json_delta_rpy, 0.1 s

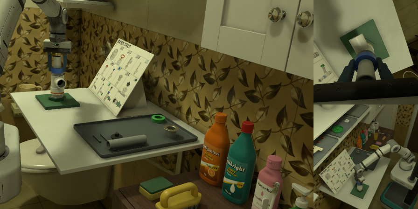R 339 564 154, 0 -1 -100, -97 22 0, 50. Base. Camera 159 -966 525, 38 87 -31, 93 -37 9

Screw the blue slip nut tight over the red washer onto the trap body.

{"arm": {"position": {"x": 0.1, "y": -0.7, "z": 0.0}, "grip": 0.55}}
